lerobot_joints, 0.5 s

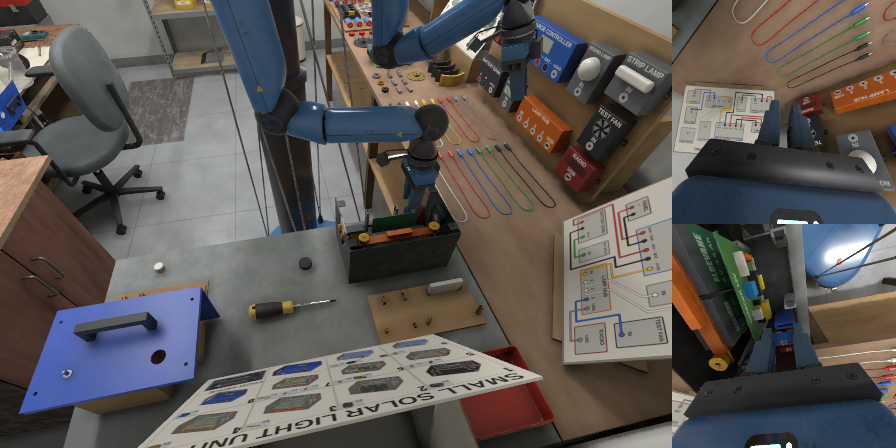R joints -35 1 94 0 -96 -19, 379 -8 118, 0 0 -100, -80 60 0, 28. L joints 10 -1 131 0 -108 0, 455 282 317, 37 7 -93, -17 99 0, 16. Torso joints 845. Base. Camera 639 -573 726, -44 47 -76, 74 67 -1
{"right_j1.pos": -34.9, "right_j2.pos": 1.2, "right_j3.pos": 94.3, "right_j4.pos": -0.2, "right_j5.pos": -95.7, "right_j6.pos": -18.6, "right_grip.pos": 30, "left_j1.pos": 10.0, "left_j2.pos": -0.9, "left_j3.pos": 131.5, "left_j4.pos": 0.0, "left_j5.pos": -108.4, "left_j6.pos": -0.1, "left_grip.pos": 17, "t1.pos": 845.0, "forward.pos": 0.0, "left.pos": 0.0, "turn_left.pos": 0.0}

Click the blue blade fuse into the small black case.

{"right_j1.pos": -35.0, "right_j2.pos": 1.2, "right_j3.pos": 92.7, "right_j4.pos": 0.0, "right_j5.pos": -93.8, "right_j6.pos": -18.4, "right_grip.pos": 0, "left_j1.pos": 10.0, "left_j2.pos": -0.9, "left_j3.pos": 131.5, "left_j4.pos": 0.0, "left_j5.pos": -108.4, "left_j6.pos": -0.1, "left_grip.pos": 17, "t1.pos": 845.0, "forward.pos": 0.0, "left.pos": 0.0, "turn_left.pos": 0.0}
